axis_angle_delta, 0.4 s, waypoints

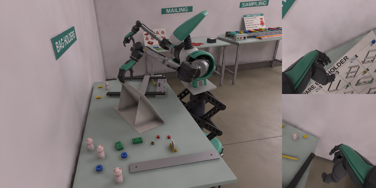R 477 -516 347, 0 0 -100, 96 -27 0, 45, tips 14 6 122, 15 88 123, 6 44 74, -10 40 66, -22 40 59. L 563 233 278, 0 0 -100, -97 -25 0, 40, tips 15 -20 124, 21 -75 125, 4 -75 125, -12 -76 122, -27 -78 109. Base. Camera 601 1398 717, -10 -90 -43, -99 14 -7

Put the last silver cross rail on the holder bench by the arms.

right position: 0.0 0.0 0.0; gripper: 4.5; thumb: -0.1 0.0 0.0; index: 0.0 -0.1 0.0; middle: 0.0 0.0 0.0; ring: 0.0 0.0 0.0; little: 0.0 0.0 -0.1
left position: -0.1 0.0 -3.3; rotation: -0.04 0.13 0.99 0.5; gripper: 3.9; thumb: 0.0 0.1 0.0; index: 0.0 0.0 0.0; middle: 0.0 0.1 0.0; ring: 0.0 0.0 0.0; little: 0.0 0.0 0.0
base: 0.0 0.0 0.0
